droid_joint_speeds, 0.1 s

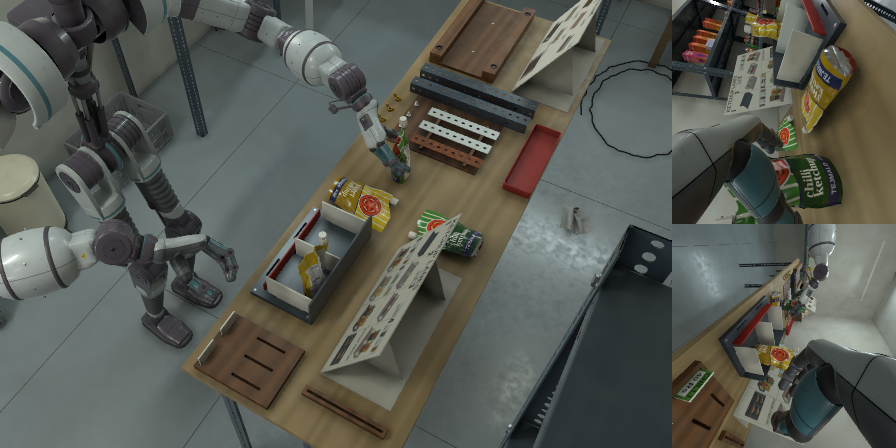R joints 16 70 -26 133 33 -30 -35, 577 -265 196, 84 -14 -52, 17 99 1, 34, tips 21 31 153, 30 85 154, 5 85 154. L joints 20 50 -18 105 43 -39 -48, 715 397 82, 64 34 -69, -52 85 -6, 119, tips 22 14 152, 30 -130 154, 6 -130 155. Torso joints 563. Base. Camera 1216 -812 1499, -30 51 -81, 87 50 -1

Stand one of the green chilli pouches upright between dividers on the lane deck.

[0.00, 0.00, 0.00, 0.00, 0.00, 0.00, 0.00, 0.71, 0.000, 0.000, 0.000, 0.000, 0.000, 0.000, 0.000, 0.000, 0.000, 0.00, 0.00, 0.00, 0.00, 0.00, 0.00, 0.00, 0.00, 0.001, -0.031, 0.012, 0.001, 0.023, 0.007, 0.000, 0.000, 0.000, 0.000, 0.000, 0.000, 0.00]
